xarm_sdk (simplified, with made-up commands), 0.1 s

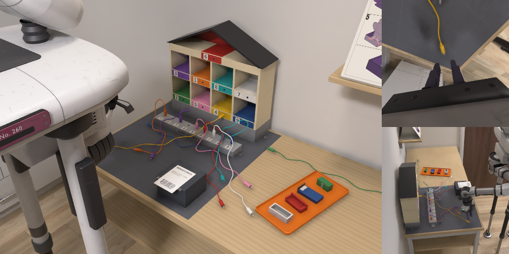R 500 307 69, -17 17 -97, -71 -70 0, 26. Base. Camera -218 -740 865, 64 55 -53, 64 -77 -2
arm.set_servo_cartesian([500.4, 307.2, 69.4, 179.8, 13.9, -45.5])
arm.set_gripper_position(201)
base.move(0.0, 0.0, 0.0)

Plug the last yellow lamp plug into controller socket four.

arm.set_servo_cartesian([501.5, 305.8, 65.3, 179.9, 16.0, -45.5])
base.move(0.1, 0.0, 0.0)
